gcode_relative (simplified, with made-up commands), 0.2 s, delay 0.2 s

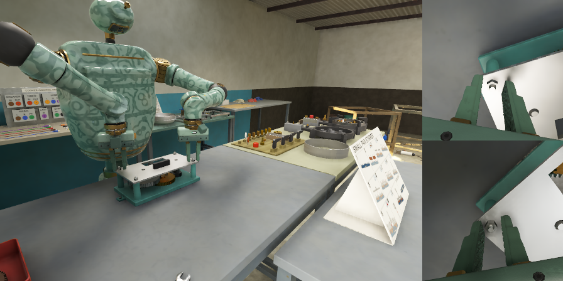R 305 -131 96, 1 0 -100, 53 85 1, 22. L 429 105 96, 0 0 -100, -55 -83 0, 25. Base. Camera 1049 -484 399, -64 72 -26, 74 67 1

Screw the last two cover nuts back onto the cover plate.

T1 G91 G1 X0.0 Y0.0 Z0.0 A0.0 B0.0 C0.0 S0.0
T2 G91 G1 X0.1 Y0.4 Z-0.4 A-0.1 B0.0 C0.4 S0.0
